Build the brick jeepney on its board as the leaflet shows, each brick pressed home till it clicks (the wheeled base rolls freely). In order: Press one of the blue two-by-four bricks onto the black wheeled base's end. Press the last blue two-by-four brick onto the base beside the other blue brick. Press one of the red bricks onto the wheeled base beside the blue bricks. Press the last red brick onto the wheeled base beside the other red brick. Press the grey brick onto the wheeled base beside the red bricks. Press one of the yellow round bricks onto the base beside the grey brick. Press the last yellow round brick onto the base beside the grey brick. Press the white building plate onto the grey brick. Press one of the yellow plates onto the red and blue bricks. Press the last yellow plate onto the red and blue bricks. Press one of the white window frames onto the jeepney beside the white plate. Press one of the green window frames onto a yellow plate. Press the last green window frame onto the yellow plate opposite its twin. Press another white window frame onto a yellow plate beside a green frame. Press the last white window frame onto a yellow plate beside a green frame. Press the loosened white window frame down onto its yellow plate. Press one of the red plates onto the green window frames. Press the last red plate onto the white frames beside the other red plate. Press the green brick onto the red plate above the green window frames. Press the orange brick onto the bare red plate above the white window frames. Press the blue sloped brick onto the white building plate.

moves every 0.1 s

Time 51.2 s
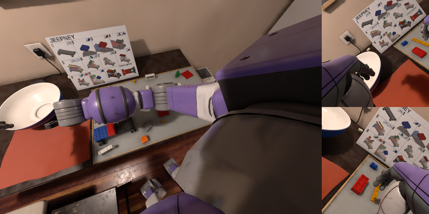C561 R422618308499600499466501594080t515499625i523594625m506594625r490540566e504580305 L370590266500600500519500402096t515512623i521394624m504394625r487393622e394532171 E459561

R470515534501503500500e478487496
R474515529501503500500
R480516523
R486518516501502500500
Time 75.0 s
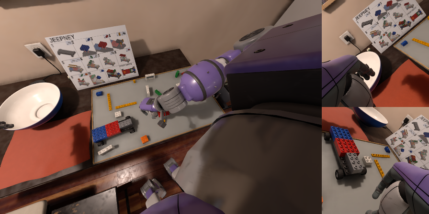C561 R488623306500600500410500543013t515526624i516564624m506543574r490540566e574549328 L370590266500600500519500402096t515512623i521394624m504394625r487393622e394532171 E459561

R536505499500483500500t501520494i502483494m500500497r500500498
R535507493499485500500t499499500i499503500m500500501r500499500
R528510494499487500500t499493502r500500501
R520512497500490499500m500500502
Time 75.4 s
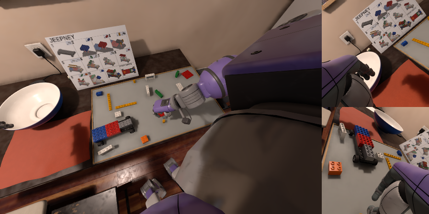C561 R502626305500600500402500521009t515530623i516563624m506544574r490540566e587540322 L370589266500600500519500402096t515512623i521394624m504394625r487393622e394532171 E459561

R510508499500495500500
Ri500502501
hold
R500500500500500499500
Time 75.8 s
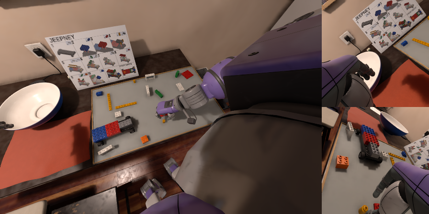C561 R505628305500600500401500516016t515525625i515569626m506544574r490540566e589539321 L370590266500600500519500402096t515512623i521394624m504394625r487393622e394532171 E459561

hold
hold
R500510500
R500519500
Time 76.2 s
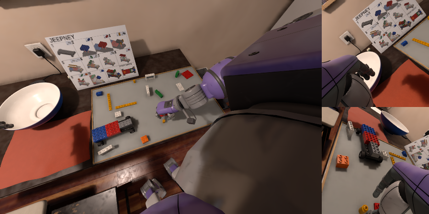C561 R505629305500600500401500516016t515525625i515569626m506544574r490540566e588540321 L370589266500600500519500402096t515512623i521394624m504394625r487393622e394532171 E459561

R500520500
R500515500
R499511500
R500508500
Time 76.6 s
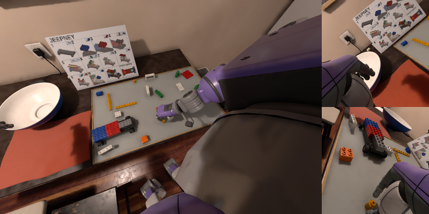C561 R505636305500600500401500516016t515525625i515569626m506544574r490540566e586544322 L370590266500600500519500402096t515512623i521394624m504394625r487393622e394532171 E459561

hold
R500501500
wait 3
Rt500506500i500494500
hold
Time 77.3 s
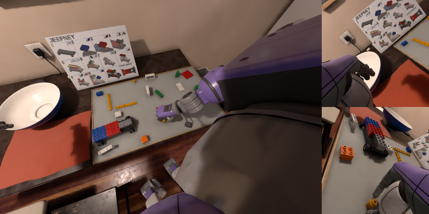C561 R504637305500600500401500516014t515526625i515568626m506543574r490540566e586545322 L370590266500600500519500402096t515512623i521394624m504394625r487393622e394532171 E459561

Rt500506500i500494500
Rt500505500i500493500
Rt500505500i500494500
Rt500505500i501493500
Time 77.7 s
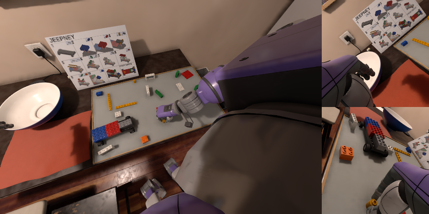C561 R504637305500600500401500516004t515533625i515560627m506543574r490540566e586545322 L370590266500600500519500402096t515512623i521394624m504394625r487393622e394532171 E459561

Rt500504498i501494498r500500499
Rt501509497i502491496m500500498r500500497
Rt501513496i502487495m500500497
Ri502489496m500500497r500500497
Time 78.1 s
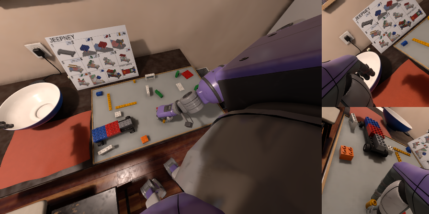C561 R505637305500600500401500516003t515533625i516559626m506544572r490540564e586545322 L370590266500600500519500402096t515512623i521394624m504394625r487393622e394532171 E459561

R500497500i502488496m500500497r500500497
R500491500m500500497r500500497
R500485500t502512496m500500497r500500497
R500480500
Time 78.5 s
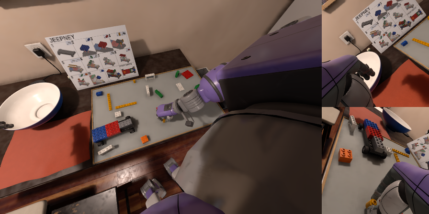C561 R504634304500600500401500516003t515533625i516559626m506544569r490540560e587543322 L370590266500600500519500402096t515512623i521394624m504394625r487393622e394532171 E459561

R500483500m500500497r500501497
R500492500
hold
R500500500m500500497r499501498
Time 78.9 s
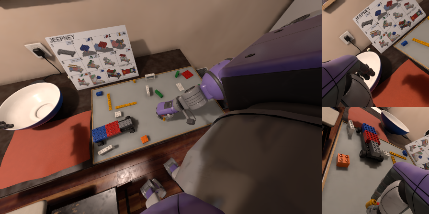C561 R505629305500600500401500516003t515533624i516559626m506544566r490541557e588540321 L370590266500600500519500402096t515512623i521394624m504394625r487393622e394532171 E459561

hold
R492496500500497501500
R478490501500492501500m500501498r500501500
R464484502500488500500e475504517
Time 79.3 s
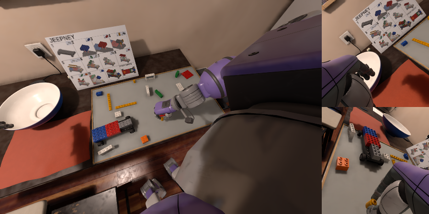C561 R500627305499600500401499511003t515533624i516559626m506544563r489542556e586541323 L370589266500600500519500402096t515512623i521394624m504394625r487393622e394532171 E459561

R455480503500484500500e464501523
R450480502500482500500
R447481502499481501500
R448486502499482501500
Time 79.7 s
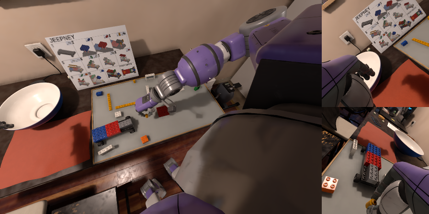C561 R480619306499600500401499486004t515533624i516559626m506545562r490543556e568541333 L370590266500600500519500402096t515512623i521394624m504394625r487393622e394532171 E459561

R447492502500482501500
R452501502500483500500
R463513502499487500500
R478519501499492501500
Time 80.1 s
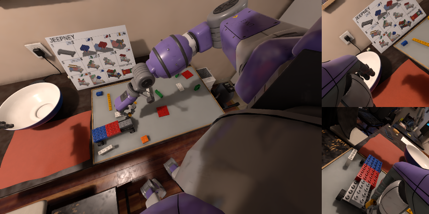C561 R459621307499600499408499461004t515533624i516559626m506545562r490543556e543540339 L370590266500600500519500402096t515512623i521394624m504394625r487393622e394532171 E459561

R490520500500496501500
R497516500
hold
hold
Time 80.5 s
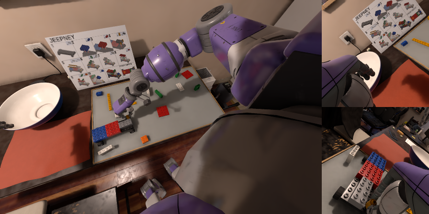C561 R457626307498600499409498459004t515533624i516559626m506545562r490543556e541542338 L370590266500600500519500402096t515512623i521394624m504394625r487393622e394532171 E459561

hold
hold
hold
R501502499
R501504498501500499500
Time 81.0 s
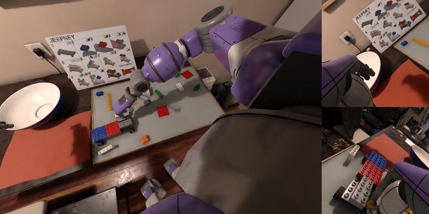C561 R457627306499600499409498459004t515533624i516559626m506545562r490543556e541543338 L370590266500600500519500402096t515512623i521394624m504394625r487393622e394532171 E459561

R501505499
R500503500
R500502500
hold
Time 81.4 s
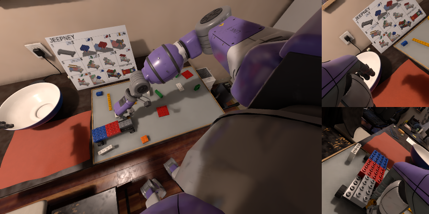C561 R457628306499600500409499459004t515533624i516559626m506545562r490543556e540544338 L370590266500600500519500402096t515512623i521394624m504394625r487393622e394532171 E459561

hold
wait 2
R500501500t503517494i502484494
R500502500t503518494i502483494
hold
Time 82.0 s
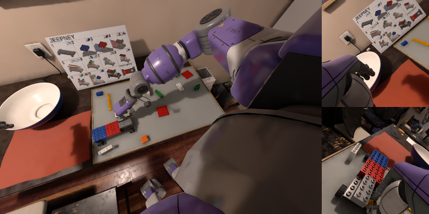C561 R457628306499600500409499459003t516534624i516559626m506545562r490543556e540544338 L370590266500600500519500402096t515512623i521394624m504394625r487393622e394532171 E459561

R499501501
R500501500
R501500498
R501501499
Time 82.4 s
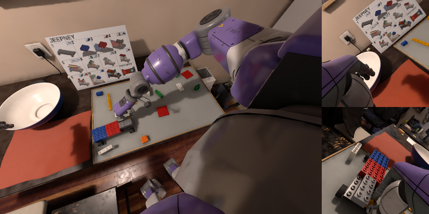C561 R458629306499600500409499459003t516534624i516559626m506545562r490543556e540544338 L370590266500600500519500402096t515512623i521394624m504394625r487393622e394532171 E459561

R499501501
R499501501
R500502500
R501505500i503482493
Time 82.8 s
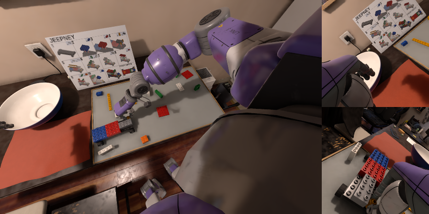C561 R457629306499600500409499459003t516534624i516559626m506545562r490543556e540544338 L370590266500600500519500402096t515512623i521394624m504394625r487393622e394532171 E459561

R501508500
R500507500
R500505500500500500500e497500500
hold
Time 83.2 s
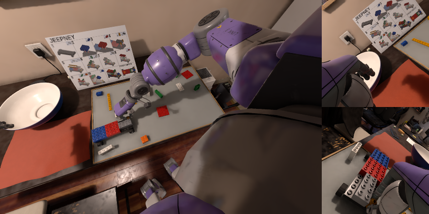C561 R457630306498600500409498459003t516534624i516559626m506545562r490543556e539545338 L370590266500600500519500402096t515512623i521394624m504394625r487393622e394532172 E459561

R502505501
hold
hold
hold
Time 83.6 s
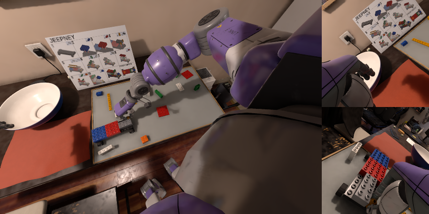C561 R457630306498600499409498459003t516534624i516559626m506545562r490543556e539544338 L370590266500600500519500402096t515512623i521394624m504394625r487393622e394532172 E459561

hold
R500503500t501511497i502488496
R500500500500500500500t500503499i500497499
R500500500t500499500i500501500
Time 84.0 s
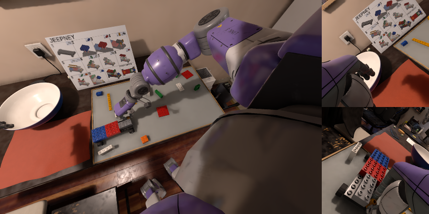C561 R457630306498600499409498459004t516533624i516560626m506545562r490543556e540544338 L370590266500600500519500402096t515512623i521394624m504394625r487393622e394532171 E459561

Rt500499500i500501500
Rt500498500i500502500
Rt500498500
Rt500493500i499507500m500500502r500499502
Ri499507500m500499507r500499505
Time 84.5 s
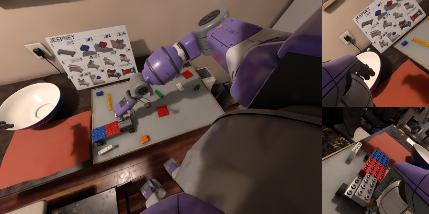C561 R457630306498600499409498459012t516528625i515565626m507545563r490542557e540544338 L370590266500600500519500402096t515512623i521394624m504394625r487393622e394532171 E459561

Rm500499505r500499505
Rt499499500m500499507r500499506
R499499500m500500505r500499505 L500499500
Rm500500505r500499504
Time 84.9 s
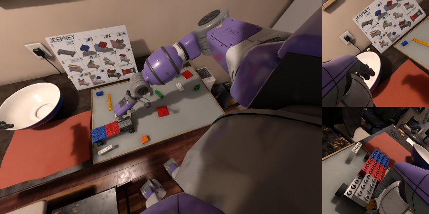C561 R457630306498600499409498459016t515525625i515569626m507543572r490541565e540544338 L370589266500600500519500402096t515512623i521394624m504394625r487393622e394532171 E459561

R500499500e502504503 L500498500e499506499
Rm500500502e505509505 Le499512498
Re506512506 L500500500e498515498
Re505510505 L500498500e499514498
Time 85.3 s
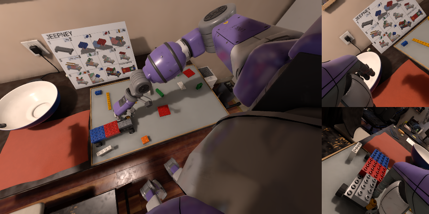C561 R459623304498600499409498459016t515525625i515569626m507543574r490540566e543541337 L371583264500600500519500402096t515512623i521394624m504394625r487393622e395530169 E459561

R500500500e504510504 L500501500e499514499
R499500501e503508503 Le499511500
R500501500e501506502 L500501500
L500500500
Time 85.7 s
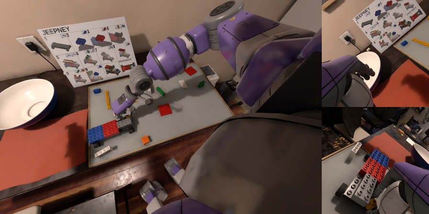C561 R460618303498600500409498459016t515525625i515569626m507543574r490540566e545540337 L373578262500600500519500402096t515512623i521394624m504394625r487393622e396529167 E459561

hold
hold
hold
hold
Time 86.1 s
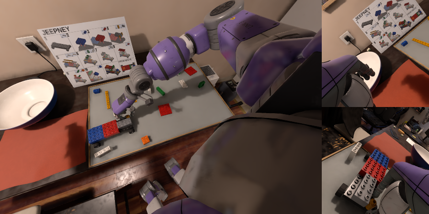C561 R460619303498600500409498459016t515525625i515569626m507543574r490540566e545540337 L373578263500600500519500402096t515512623i521394624m504394625r487393622e396530167 E459561

R500489508500502500500
R499478518500504500500
R499477533500508500500
R499484545500511499500
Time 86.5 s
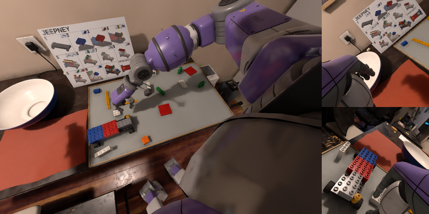C561 R459611313498600500406498467016t515525625i515569626m507543574r490540566e548536338 L373578263500600500519500402096t515512623i521394624m504394625r487393622e396530167 E459561

R498491552500513499500
R498496553500513500500
R498500554500514500500e502497500
R498502552500513499500e496497501
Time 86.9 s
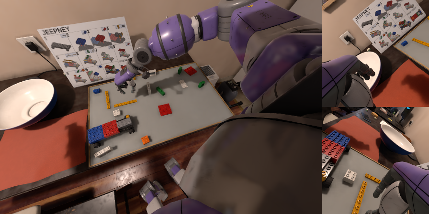C561 R458609335499600499401499486016t515525625i515569626m507543574r490540566e551534338 L373578263500600500519500402096t515512623i521394624m504394625r487393622e396530167 E459561

R498503553500513499500
R499504552500513500500
R499506553501513500500
R498507551501513500500
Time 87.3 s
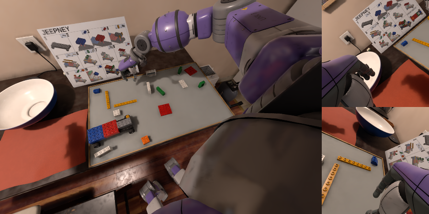C561 R458611358500600499400500505016t515525625i515569626m507543574r490540566e548535338 L373578263500600500519500402096t515512623i521394624m504394625r487393622e396530167 E459561

R498508547501512500500
R499510540500510500500
R499513530500508500500
R499513520501505500500
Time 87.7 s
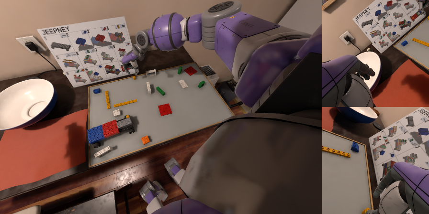C561 R457616373500600499402500519016t515525625i515569626m507543574r490540566e542540338 L373578262500600500519500402096t515512623i521394624m504394625r487393622e396530167 E459561

R499509510501503499500
hold
hold
hold
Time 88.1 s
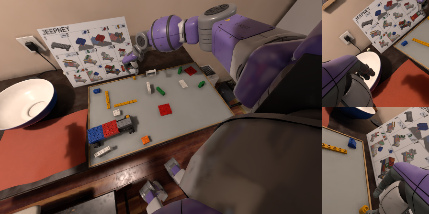C561 R457617375500600499402501520016t515525625i515569626m507543574r490540566e540541337 L373578263500600500519500402096t515512623i521394624m504394625r487393622e396530167 E459561

hold
R500510500e498502498
R501518500501500501500e495508499
R501519500
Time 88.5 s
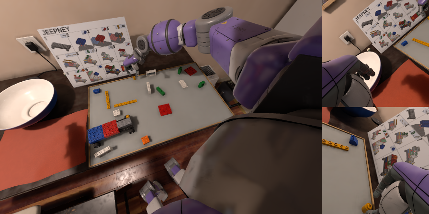C561 R457622375500600500402500520016t515525625i515569626m507543574r490540566e539543337 L373579263500600500519500402096t515512623i521394624m504394625r487393622e396530167 E459561

R501515500
R500511500
R500508500
hold
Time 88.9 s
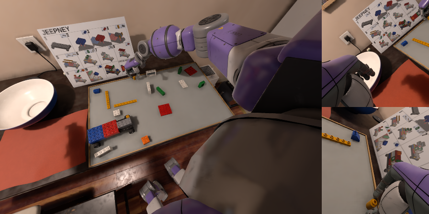C561 R458626374500600500402500520016t515525625i515569626m507543574r490540566e538546336 L373578263500600500519500402096t515512623i521394624m504394625r487393622e396530167 E459561

hold
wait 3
Rt500506500i501493500
hold
Rt500505500i501492500
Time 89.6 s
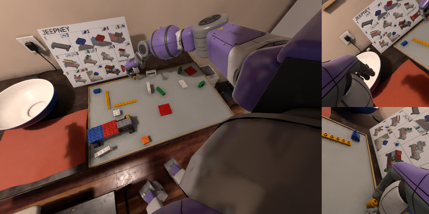C561 R458626375500600500402499520009t515530625i515564626m507543574r490540566e538546336 L373578263500600500519500402096t515512623i521394624m504394625r487393622e396530167 E459561

Rt500505500i501493500
Rt500505500i501493500
Rt500501500i500496499
Rt501505498i501492497m500500499r500500499
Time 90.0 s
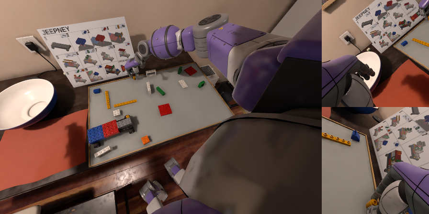C561 R458626375499600500402499520004t515532625i516559627m507543574r490540566e538546336 L373578263500600500519500402096t515512623i521394624m504394625r487393622e396530167 E459561

Rt501509497i502489496m500500497r500500497
Rt501513496i502488496
Rm500500497r500500497
R499497500t501513496i501488496m500500497r500500497
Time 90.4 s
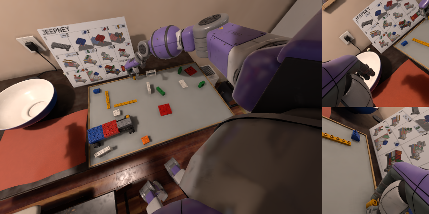C561 R458626375500600500402499520003t515532624i516558626m507544571r490541563e538546336 L373578263500600500519500402096t515512623i521394624m504394625r487393622e396530167 E459561

R500492500m500500497
R500485500m500500497r500501497
R500480500
R500483500m500500497r500501497
